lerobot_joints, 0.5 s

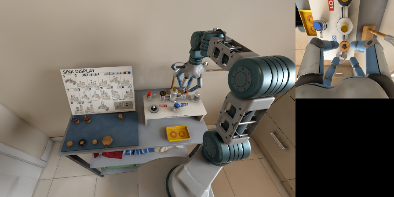R joints 54 -57 7 98 -1 74 49, 512 -109 221, 0 0 -100, 71 -71 -1, 51, tips 0 -35 157, 35 0 158, 0 35 158, -35 0 158. Torso joints 579. Base. Head -5 50. Camera 17 156 727, 64 -6 -77, -9 -100 0
{"j1.pos": 53.7, "j2.pos": -57.4, "j3.pos": 7.5, "j4.pos": 98.3, "j5.pos": -0.8, "j6.pos": 74.4, "j7.pos": 49.3, "grip.pos": 32, "thumb_x.pos": 0.0, "thumb_y.pos": -35.1, "thumb_z.pos": 157.3, "index_x.pos": 35.0, "index_y.pos": 0.0, "index_z.pos": 157.9, "middle_x.pos": 0.0, "middle_y.pos": 35.0, "middle_z.pos": 157.7, "ring_x.pos": -35.2, "ring_y.pos": 0.0, "ring_z.pos": 157.5, "t1.pos": 579.0, "forward.pos": 0.0, "left.pos": 0.0, "turn_left.pos": 0.0, "pan.pos": -5.0, "tilt.pos": 50.0}

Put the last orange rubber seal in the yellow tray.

{"j1.pos": 54.0, "j2.pos": -57.9, "j3.pos": 7.9, "j4.pos": 100.2, "j5.pos": -0.4, "j6.pos": 72.0, "j7.pos": 49.2, "grip.pos": 32, "thumb_x.pos": 0.0, "thumb_y.pos": -35.1, "thumb_z.pos": 157.3, "index_x.pos": 35.1, "index_y.pos": 0.0, "index_z.pos": 157.8, "middle_x.pos": 0.0, "middle_y.pos": 35.1, "middle_z.pos": 157.6, "ring_x.pos": -35.3, "ring_y.pos": 0.0, "ring_z.pos": 157.5, "t1.pos": 579.0, "forward.pos": 0.1, "left.pos": 0.0, "turn_left.pos": 0.0, "pan.pos": -5.0, "tilt.pos": 50.0}
